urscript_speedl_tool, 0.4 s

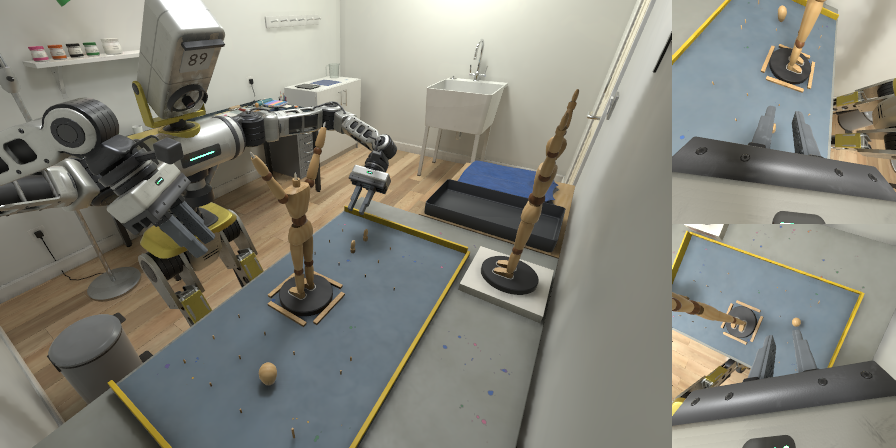R -213 299 407, 50 87 0, -1 1 -100, 25. L 53 484 814, -42 63 -65, -86 -6 50, 25. Base. Camera 643, -1 55 83, 100 2 0

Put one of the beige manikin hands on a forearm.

speedl(in_tool([-0.001, 0.000, 0.001, 0.00, 0.00, 0.00]), a=5) # right
rq_move(197) # right
speedl(in_tool([-0.174, -0.017, 0.056, -0.11, 0.03, 0.23]), a=5) # left
rq_move(197) # left
set_base([0.000, 0.000, 0.000])
